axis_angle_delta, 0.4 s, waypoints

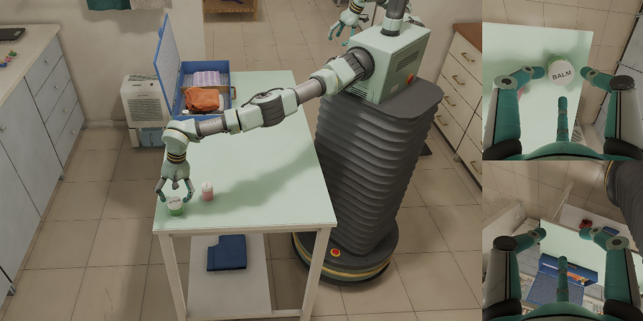R 379 -224 1080, 34 13 -93, -56 82 -9, 60, tips 0 -38 147, 33 19 147, -33 19 147. L 208 863 920, 3 17 -99, 11 98 17, 64, tips 0 40 146, 35 -20 146, -35 -20 146. Base. Camera -601 1302 1855, 55 -51 -66, -68 -73 -1

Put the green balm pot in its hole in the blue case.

right position: 0.0 0.0 0.0; gripper: 6.0; thumb: 0.0 0.0 0.0; index: 0.0 0.0 0.0; middle: 0.0 0.0 0.0
left position: -0.1 0.4 -3.7; gripper: 6.2; thumb: 0.0 -0.1 0.1; index: -0.1 0.1 0.1; middle: 0.1 0.1 0.1
base: 0.0 0.0 0.0
